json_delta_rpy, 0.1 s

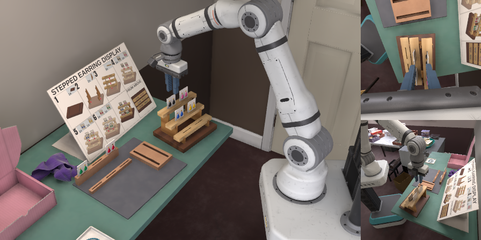R 474 -346 216, -2 2 -100, 78 -63 -2, 21. Base. Camera 387 1021 1111, 4 -80 -60, -100 -4 -1

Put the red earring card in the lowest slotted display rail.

{"arm": {"position": {"x": 19.3, "y": 13.3, "z": -6.9}, "rotation": {"roll": 0.0, "pitch": -0.1, "yaw": 0.4}}}
